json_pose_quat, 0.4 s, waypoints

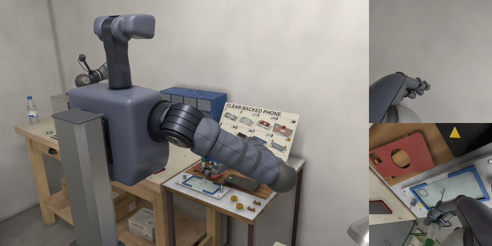R 423 -46 127, -33 94 4, -1 4 -100, 49, tips 15 13 124, 25 76 125, 4 78 125, -10 43 56, -22 41 51. L 433 406 526, 71 -68 17, -67 -73 -14, 96, tips 15 12 123, 21 -106 124, 4 -106 125, -13 -107 122, -28 -104 102. Base. Camera -552 -718 701, 74 59 -32, 61 -79 -4
{"right": {"position": [0.423, -0.046, 0.127], "rotation": [0.712, -0.682, -0.116, 0.120], "gripper": 0.049, "thumb": [0.015, 0.013, 0.124], "index": [0.025, 0.076, 0.125], "middle": [0.004, 0.078, 0.125], "ring": [-0.010, 0.043, 0.056], "little": [-0.022, 0.041, 0.051]}, "left": {"position": [0.433, 0.406, 0.526], "rotation": [0.236, 0.578, -0.282, 0.729], "gripper": 0.096, "thumb": [0.015, 0.012, 0.123], "index": [0.021, -0.106, 0.124], "middle": [0.004, -0.106, 0.125], "ring": [-0.013, -0.107, 0.122], "little": [-0.028, -0.104, 0.102]}, "base": [0.000, 0.000, 0.000]}

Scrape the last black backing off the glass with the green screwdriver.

{"right": {"position": [0.422, -0.035, 0.126], "rotation": [0.711, -0.683, -0.116, 0.121], "gripper": 0.035, "thumb": [0.016, 0.024, 0.123], "index": [0.024, 0.074, 0.125], "middle": [0.006, 0.075, 0.124], "ring": [-0.010, 0.044, 0.056], "little": [-0.021, 0.041, 0.052]}, "left": {"position": [0.434, 0.407, 0.526]}}
